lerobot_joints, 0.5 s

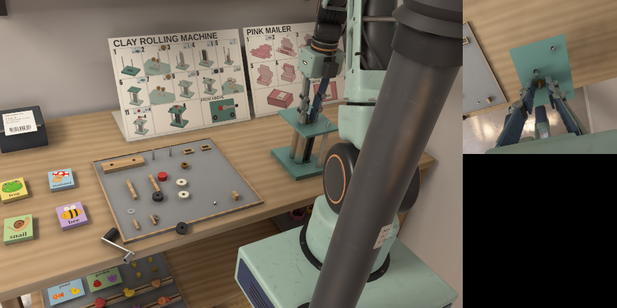R joints 20 27 -13 102 8 52 -34, 449 -244 175, 0 0 -100, -4 -100 0, 26. Torso joints 417. Base. Camera -280 430 698, 70 -43 -57, -47 -88 9
{"j1.pos": 20.0, "j2.pos": 27.2, "j3.pos": -13.0, "j4.pos": 102.2, "j5.pos": 7.6, "j6.pos": 51.7, "j7.pos": -33.8, "grip.pos": 19, "t1.pos": 416.6, "forward.pos": 0.0, "left.pos": 0.0, "turn_left.pos": 0.0}

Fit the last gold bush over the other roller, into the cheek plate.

{"j1.pos": 14.3, "j2.pos": 22.9, "j3.pos": -12.5, "j4.pos": 102.1, "j5.pos": 6.0, "j6.pos": 55.6, "j7.pos": -26.2, "grip.pos": 26, "t1.pos": 416.6, "forward.pos": -0.2, "left.pos": -0.1, "turn_left.pos": 0.0}
